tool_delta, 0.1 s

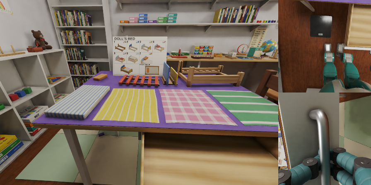R 245 358 19, 4 38 92, -1 93 -38, 0, tips 0 -4 142, 12 0 143, -12 0 143. L -140 -89 157, 0 100 0, 100 0 -5, 126, tips 0 75 145, 12 -74 147, -12 -74 147. Base. Head 3 26. Camera 1064, 0 43 90, 100 0 0

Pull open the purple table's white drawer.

R500503492500500500500t500519488i500487493m500487493 L500500500 B500500500 E499500
